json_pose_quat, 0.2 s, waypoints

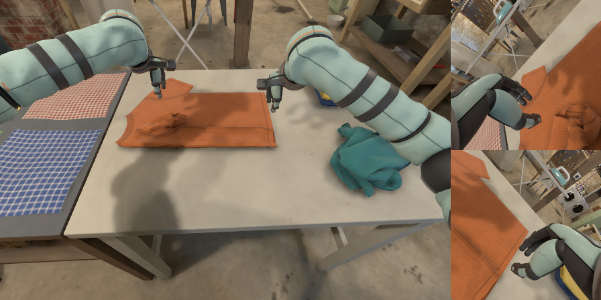R 652 -155 94, 1 0 -100, 100 1 1, 24, tips 13 21 104, 18 58 105, 4 58 106. L 721 145 95, 0 0 -100, -100 0 0, 27, tips 13 -20 105, 18 -59 105, 3 -59 105. Base. Head -3 35. Camera 220 -5 441, 63 -4 -78, -5 -100 1
{"right": {"position": [0.652, -0.155, 0.094], "rotation": [0.002, 0.705, 0.709, 0.002], "gripper": 0.024, "thumb": [0.013, 0.021, 0.104], "index": [0.018, 0.058, 0.105], "middle": [0.004, 0.058, 0.106]}, "left": {"position": [0.721, 0.145, 0.095], "rotation": [0.001, -0.707, 0.707, 0.000], "gripper": 0.027, "thumb": [0.013, -0.020, 0.105], "index": [0.018, -0.059, 0.105], "middle": [0.003, -0.059, 0.105]}, "base": [0.000, 0.000, 0.000], "head": [-0.052, 0.619]}

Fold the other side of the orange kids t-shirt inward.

{"right": {"position": [0.650, -0.155, 0.095], "index": [0.018, 0.057, 0.105], "middle": [0.004, 0.057, 0.105]}, "left": {"position": [0.719, 0.145, 0.096], "index": [0.018, -0.059, 0.106]}, "base": [0.015, 0.000, 0.000]}
